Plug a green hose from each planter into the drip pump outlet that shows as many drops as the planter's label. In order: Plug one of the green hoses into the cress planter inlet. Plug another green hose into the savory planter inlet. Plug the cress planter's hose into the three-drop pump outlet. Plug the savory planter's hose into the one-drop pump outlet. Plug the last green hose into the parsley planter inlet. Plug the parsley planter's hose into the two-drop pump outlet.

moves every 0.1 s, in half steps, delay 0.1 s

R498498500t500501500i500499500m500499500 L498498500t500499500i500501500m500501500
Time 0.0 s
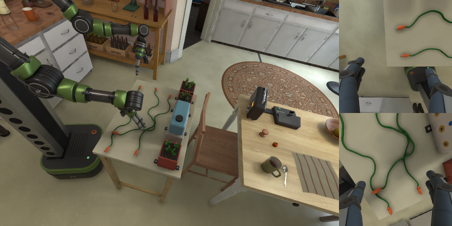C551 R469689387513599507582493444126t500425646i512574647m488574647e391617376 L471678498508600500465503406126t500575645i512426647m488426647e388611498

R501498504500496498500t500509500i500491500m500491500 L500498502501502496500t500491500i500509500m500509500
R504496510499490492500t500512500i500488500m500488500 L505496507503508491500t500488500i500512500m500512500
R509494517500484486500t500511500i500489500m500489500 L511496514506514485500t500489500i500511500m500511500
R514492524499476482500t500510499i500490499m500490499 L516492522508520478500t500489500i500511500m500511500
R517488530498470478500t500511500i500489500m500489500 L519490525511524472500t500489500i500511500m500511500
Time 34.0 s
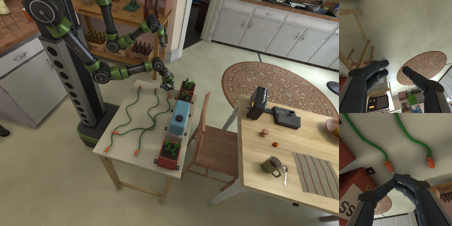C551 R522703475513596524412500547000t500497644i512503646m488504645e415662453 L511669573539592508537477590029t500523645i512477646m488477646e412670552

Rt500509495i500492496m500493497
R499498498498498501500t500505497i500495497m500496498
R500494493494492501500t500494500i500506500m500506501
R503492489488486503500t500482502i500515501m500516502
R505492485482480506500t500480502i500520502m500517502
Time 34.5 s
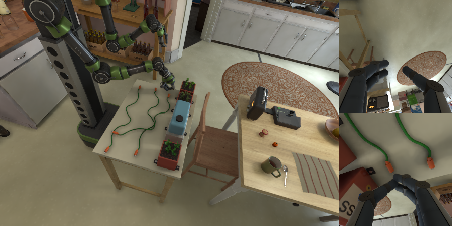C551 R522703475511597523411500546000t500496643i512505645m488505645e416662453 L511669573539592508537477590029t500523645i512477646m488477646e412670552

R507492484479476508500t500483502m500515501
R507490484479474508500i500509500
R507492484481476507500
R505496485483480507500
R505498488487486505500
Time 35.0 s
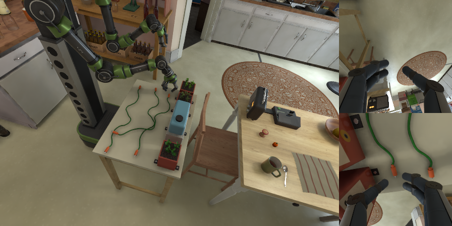C551 R523702472504599511405500531030t500476645i512523647m488523647e420660454 L511669573539592508537477590029t500523645i512477646m488477646e412670552

hold
hold
R499498498500498500500t500501500m500499500
hold
hold
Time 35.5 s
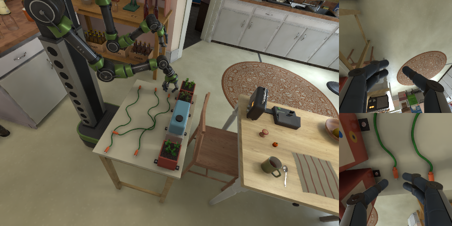C551 R524702471502600507404500526030t500476645i512523646m488523647e422659454 L511669573539592508537477590029t500523645i512477646m488477646e412670552

hold
R498518497498496501500
R497538495497490502500
R497558495495486503500
R500566496496484505500
R498560497
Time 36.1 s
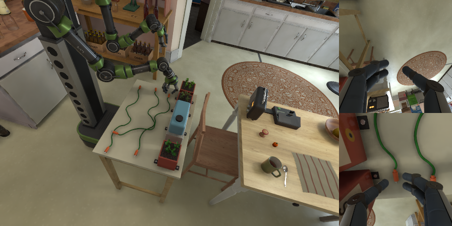C551 R524706470500600505403499522029t500477645i512523646m488522647e422659454 L511669573539592508537477590029t500523645i512477646m488477646e412670552

R498548497
R496530498
hold
hold
Rt500503500i500496500m500496500
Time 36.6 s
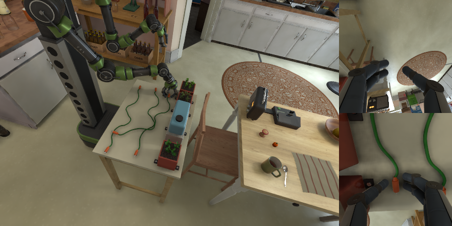C551 R524715470498600504402497518029t500477645i512523646m488522647e422659454 L511669573539592508537477590029t500523645i512477646m488477646e412670552

Rt500503499i500498499m500498499
Rt500510497i500492498m500492498
Rt500517494i500487496m500487496
Rt500516494i500488496m500487496
Ri500492498
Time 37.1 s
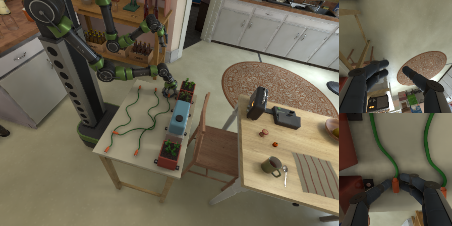C551 R524716470498600504402498518012t500486643i512516645m488515645e422659454 L511669573539592508537477590029t500523645i512477646m488477646e412670552

R500498500t500491504i500505502m500505502
R500502500t500489505i500506503m500506503
R500504500t500495502i500501501m500502501
R497506499t500510496i500491497m500491497
Rt500520490i500483493m500482493
